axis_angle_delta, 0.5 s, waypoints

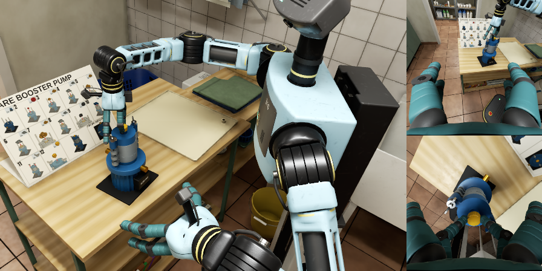R 545 -104 1034, 0 0 -100, 13 -99 0, 112, tips 19 -92 115, 19 92 115, -19 17 130, -19 -19 131. L 339 335 1182, 59 -68 -43, -73 -68 8, 112, tips 19 66 131, 19 -66 131, -19 -66 131, -19 66 131. Base. Camera 287 711 1670, -1 -78 -62, -100 -4 8

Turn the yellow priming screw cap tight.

right position: -0.2 -1.3 0.1; rotation: 0.00 0.00 -1.00 37.9; index: 0.0 0.1 0.0; middle: 0.0 -1.5 -0.6; ring: 0.0 1.6 -0.6
left position: 0.0 0.0 0.0
base: 0.0 0.0 0.0
